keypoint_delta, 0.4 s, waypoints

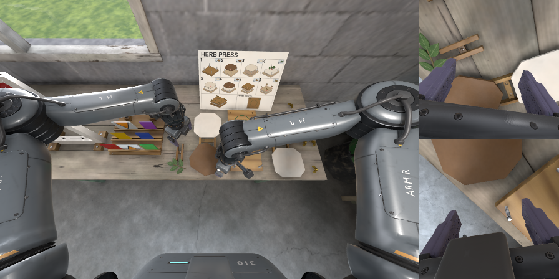R 67 618 125, 0 100 0, 52 0 85, 94. L -130 621 265, 0 100 0, 53 0 85, 94. Base. Head 0 69. Camera 729, 0 93 37, 100 0 0

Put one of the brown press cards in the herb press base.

R501526500524500537478500462 L529524467479500467520500534 B500500500 E499500
